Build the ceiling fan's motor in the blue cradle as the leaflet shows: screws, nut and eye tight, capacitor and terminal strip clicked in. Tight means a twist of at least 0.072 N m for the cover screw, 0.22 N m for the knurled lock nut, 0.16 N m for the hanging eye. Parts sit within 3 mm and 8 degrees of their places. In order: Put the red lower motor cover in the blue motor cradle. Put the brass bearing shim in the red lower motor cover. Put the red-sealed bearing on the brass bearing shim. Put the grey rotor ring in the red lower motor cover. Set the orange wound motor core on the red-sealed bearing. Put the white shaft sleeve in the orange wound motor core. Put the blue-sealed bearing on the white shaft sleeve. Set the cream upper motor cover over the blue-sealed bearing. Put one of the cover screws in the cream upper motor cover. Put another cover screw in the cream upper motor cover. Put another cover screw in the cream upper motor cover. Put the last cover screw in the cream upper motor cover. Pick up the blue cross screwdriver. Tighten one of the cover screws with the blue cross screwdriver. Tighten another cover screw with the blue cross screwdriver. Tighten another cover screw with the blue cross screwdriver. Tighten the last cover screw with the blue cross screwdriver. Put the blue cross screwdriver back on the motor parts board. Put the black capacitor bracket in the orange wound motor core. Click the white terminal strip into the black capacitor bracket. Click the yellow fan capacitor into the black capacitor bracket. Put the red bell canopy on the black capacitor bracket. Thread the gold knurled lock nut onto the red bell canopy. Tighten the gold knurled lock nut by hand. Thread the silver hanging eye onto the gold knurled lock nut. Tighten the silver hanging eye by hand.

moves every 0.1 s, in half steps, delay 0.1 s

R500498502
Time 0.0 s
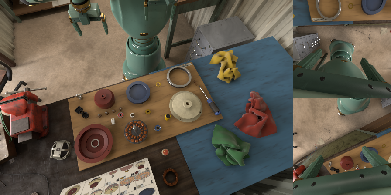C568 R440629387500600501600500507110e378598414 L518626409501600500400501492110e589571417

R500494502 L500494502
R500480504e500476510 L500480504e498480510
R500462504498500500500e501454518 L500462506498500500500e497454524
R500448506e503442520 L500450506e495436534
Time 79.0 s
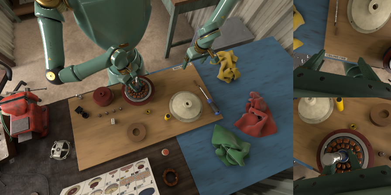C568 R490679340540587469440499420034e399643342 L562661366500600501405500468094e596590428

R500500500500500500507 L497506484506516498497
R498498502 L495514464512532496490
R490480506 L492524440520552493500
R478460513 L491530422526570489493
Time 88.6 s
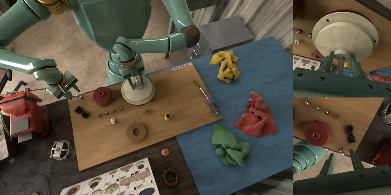C568 R412662324500600500440500420041e347609354 L490672341525586456588499548045e548620374

hold
L498498502
L498500502500502500500
L500504502
L500506502
L500508502
L500506502
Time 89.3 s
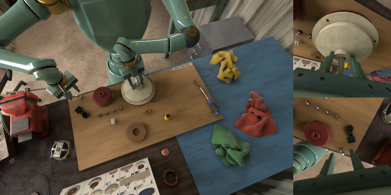C568 R412662324500600500440500420041e347609354 L490674341524586456588499548045e548621375

L500506502
L500504502
hold
hold
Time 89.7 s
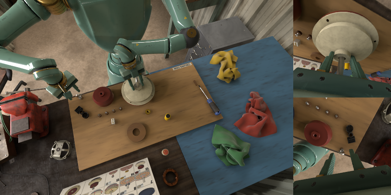C568 R412662324500600500440500420041e347609354 L490675341524586456588500548045e548622375

L500498502500500500500
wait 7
R516506499500498500503 L500498502500500500514
R534514495500498500495 L500496502500500500509
R558526492500496500500 L494482510
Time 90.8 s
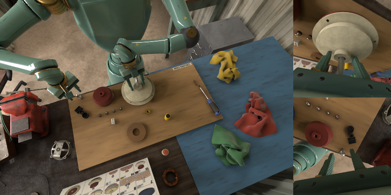C568 R416664324500600500441500419042e350611351 L490675341524587456588500548054e549622375

R576532489500492500491 L489464520502500500500
R586538489500490500500 L483440531
R590538487498492500496 L479420537
R592540487498492500500 L481406533
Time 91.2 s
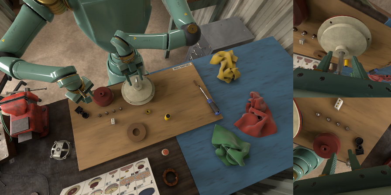C568 R430671321499600501445500416029e360618344 L488666346524587456588500547054e547615373

R594540487498492500497 L489396522
R592540487498490500500 L496392512e494400494
R592538487498490498497 L504396506e504412504
R590540489500492498500 L528408511504500502500e533426519
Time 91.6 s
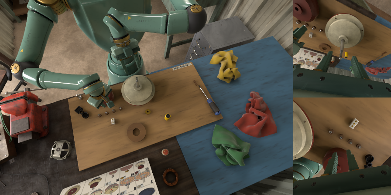C568 R452681318499600500451500413023e383628336 L486642350524587456588500548054e545590370

R582540489500492498500 L553426518508500504500e561448532
R558538492 L577464527514498508500e588490543
R532536497 L591498533518498509500e604526554
R510524500 L597518537520498509500e610546566
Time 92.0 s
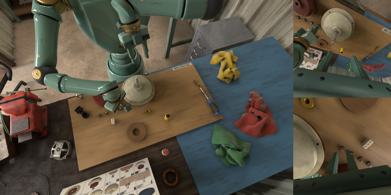C568 R464689316499600501455500411023e395632335 L498633354521590463588500548054e556584375

R502506500 L597524537518500509500e601552577
L597528537518500509500e595554587
R500498500 L597528537518500507500e583552593
L599528537518498507500
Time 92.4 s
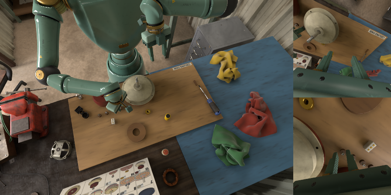C568 R465691316499600500455500411023e396634336 L518638361513596475588500548054e577595391

L599528537518498507500
L597528537518500509500
L595526537518500509500
L597526537518500507500
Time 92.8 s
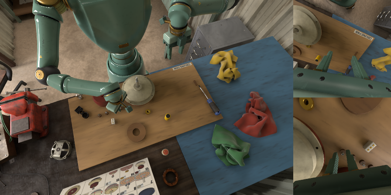C568 R465690316499600500455500411023e396634336 L538643368507599488588500548054e591604413

L593528537516500507500
L579540531514498508500
L563554524512498506500
L536554513
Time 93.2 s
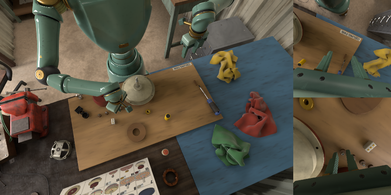C568 R465690316499600500455500411023e396634336 L556651375500600499588500548054e597606433

L514546506
L502526502
hold
hold
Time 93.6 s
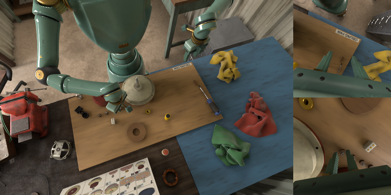C568 R465691316499600500454500411023e396634336 L560659376500600501588500548054e597609438

hold
R498512500498498500500
R498522502
R498518502
hold
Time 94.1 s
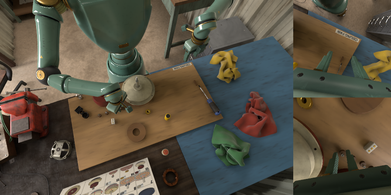C568 R464693316499600500455499411023e396635337 L560659376500600501588500548054e597609438

R500500500
hold
R500500500500500500477
hold
hold
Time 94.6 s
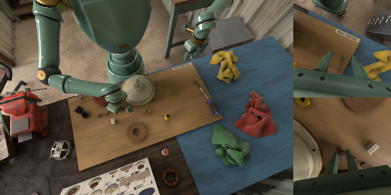C568 R464694316499600500455499411017e396636337 L560659376500600501588500548054e597609438

hold
R500494502
R500476502
R500452500
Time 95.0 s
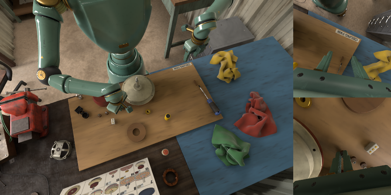C568 R464693316499600500455499411008e396636337 L560659376500600501588500548054e597609438

R502424502
R510408506
R534410513
R561424522
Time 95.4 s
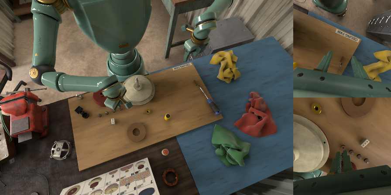C568 R466677317500600499455499411008e396628333 L560659376500600501588500548054e597609438

R583448529
R597466533
R601478535500498500500
R601482537
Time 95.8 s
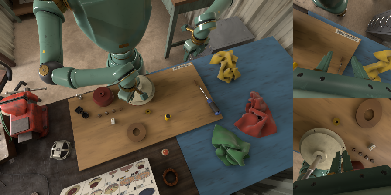C568 R485667322499600500455500411008e411619329 L560659376500600501588499548054e597609438

R599488537
R597496535
R575526527
R547556516
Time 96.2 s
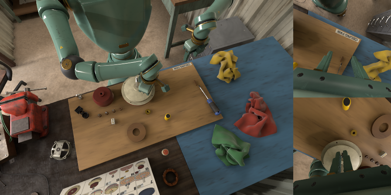C568 R507667330498600500456499410008e436617335 L560659376500600501588499548054e597609438

R520564507
R506552502
R500530500
hold
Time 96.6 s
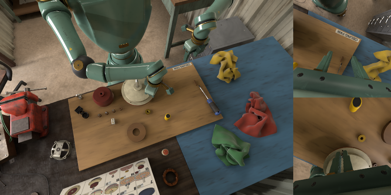C568 R509677331499600500456500410008e439623338 L560659376500600501588499548054e597609438

hold
hold
R500502500
R500506500
R498510500
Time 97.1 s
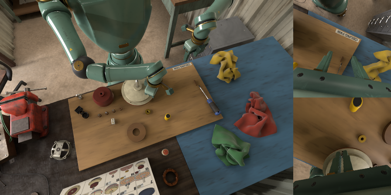C568 R509678331499600500456499410008e438624339 L560659376500600501588500548054e597609438

R498510500
R500510500
R500508500
R500506500
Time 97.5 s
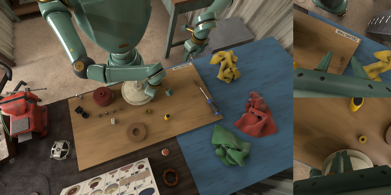C568 R509681330499600500456500410008e439625339 L560659376500600501588500548054e597609438

R498506500
R498508500
R500510500
R500510502
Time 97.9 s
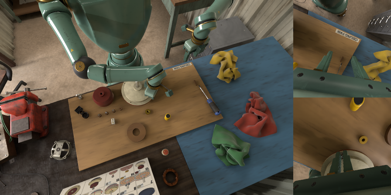C568 R509682330499600500456499410008e438626340 L560659376500600501588500548054e597609438

R500508502
R500506500
hold
hold
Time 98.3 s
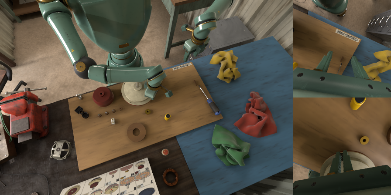C568 R509684330499600500456499410008e439627340 L560659376500600501588500548054e597609438

R500500500
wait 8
R500500500500500500514
R500500500500500500512
hold
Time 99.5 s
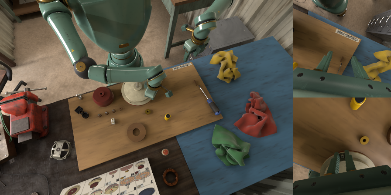C568 R509684330499600500456499410022e439627340 L560659376500600501588500548054e597609438

hold
R498488502
R500468500
R496442498
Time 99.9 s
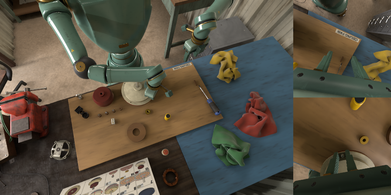C568 R509683330499600500456499410020e438627340 L560659376500600501588500548054e597609438

R486420496500504500500
R464424489500512500500
R431456476502526500500
R405488467502536500504
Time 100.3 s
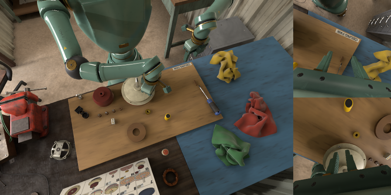C568 R504668329500600499451499413020e435619335 L560659376500600501588500548054e597609438

R395504466502538500500
R395508466502538500500
R395508466502540502500
R395510466500540502505
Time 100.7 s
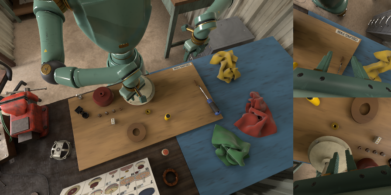C568 R483668321501600500429501430020e414618329 L560659376500600501588500548054e597609438

R395510466500538502505
R401520467502536500497
R413540471502534500500
R435560478502526502500
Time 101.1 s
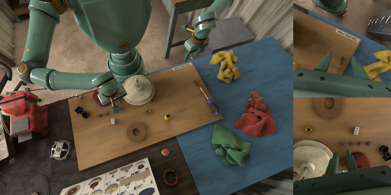C568 R462672314501600500412501452022e394618330 L560659376500600501588500548054e597609438

R464576487500514502500
R484576495
R494562500
R500540502
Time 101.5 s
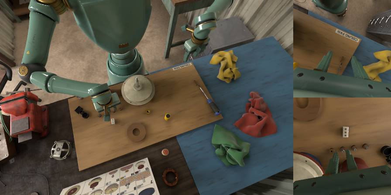C568 R455687312500600500408500460022e387625334 L560659376500600501588500548054e597609438

R502518502
hold
R500498500
hold
R498504500
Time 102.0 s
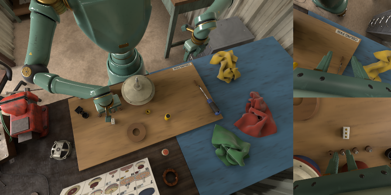C568 R455691312500600500408500460022e387628335 L560659376500600501588500548054e597609438

R498516500
R498520502
hold
hold
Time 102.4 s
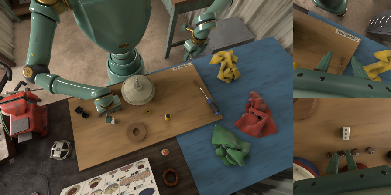C568 R454694312500600500409500460022e387630336 L560659376500600501588500548054e597609438

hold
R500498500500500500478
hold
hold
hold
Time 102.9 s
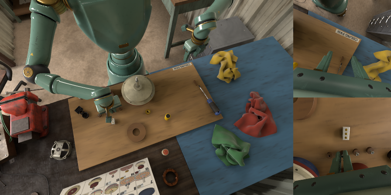C568 R454694312500600500409500460008e387630336 L560659376500600501588500548054e597609438

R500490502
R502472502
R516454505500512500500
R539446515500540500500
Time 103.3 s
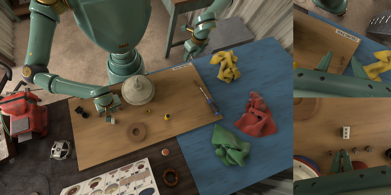C568 R456689313500600500407500462008e388627334 L560659376500600501588499548054e597609438

R559446522500564500500
R571450528500576500500
R575454527500580500500
R571460526502580500500
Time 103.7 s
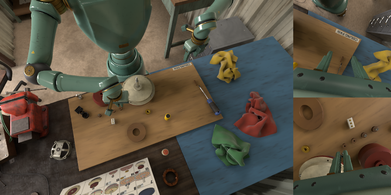C568 R468679317500600499400500506008e396622331 L560659376500600501588499548054e597609438

R559478522502566500500
R537504515500538500500e534506501
R516518507e514518506
R504514502500504498500
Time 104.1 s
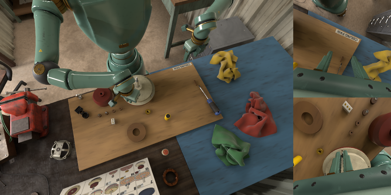C568 R479677321499600500410499543008e407618329 L560659376500600501588500548054e597609438

hold
hold
hold
R498502500
R496506500
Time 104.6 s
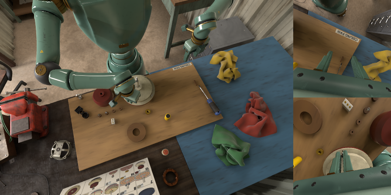C568 R479678321500600500410500544008e408619329 L560659376500600501588500548054e597609438

R498508500
R498510500
R500510500
R500508500
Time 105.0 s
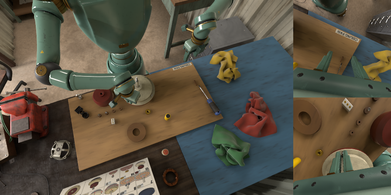C568 R479680321500600500410500544008e407620330 L560659376500600501588500548054e597609438

R500506502
R500506502
R500508500
R500510500
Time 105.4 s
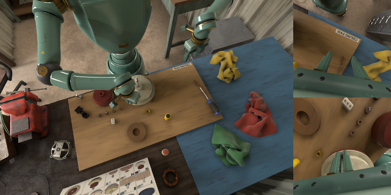C568 R479682321500600500410500544008e408622330 L560659376500600501588500548054e597609438

R498510500
R498508502
R498506502
hold
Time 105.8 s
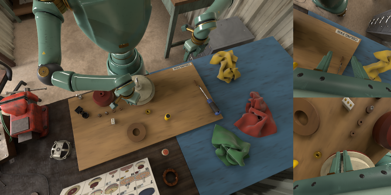C568 R479684320500600500410500544008e407623330 L560659376500600501588500548054e597609438

R500498502
hold
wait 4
R498498502500500500514
R498498502500500500512
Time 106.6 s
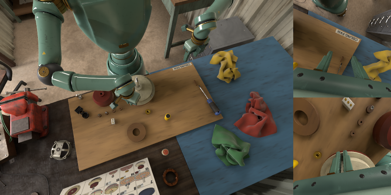C568 R479684320500600500410500544007e407623330 L560659376500600501588500548054e597609438

hold
R500500500
R500488500
R500468500
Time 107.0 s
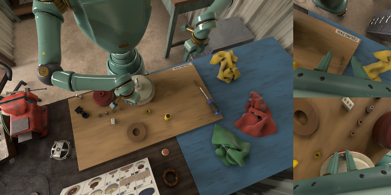C568 R478684321500600500410500544019e407623330 L560659376500600501588500548054e597609438

R482462495500504500500
R449476484500514500500
R423492475500522500504
R411504469500526502500
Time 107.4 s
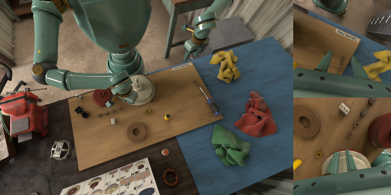C568 R474678319500600500412501548019e403619329 L560659376500600501588500548054e597609438

R409512471502526502500
R407514471502526502500
R415522473500524500500
R427538476500522500500
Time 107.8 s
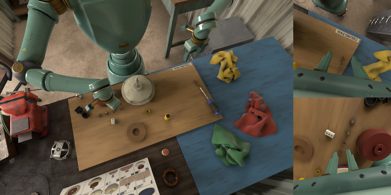C568 R455680313500600500423500564023e386618331 L560659376500600501588500548054e597609438

R449546484500516500503
R476544493
R494530498500500502495
R500514500
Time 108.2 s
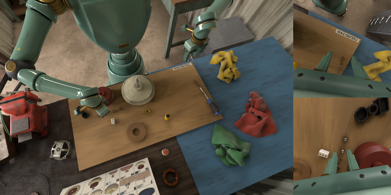C568 R444689309500600500431500572026e378622335 L560659376500600501588500548054e597609438

R500502502500500500500
hold
hold
hold
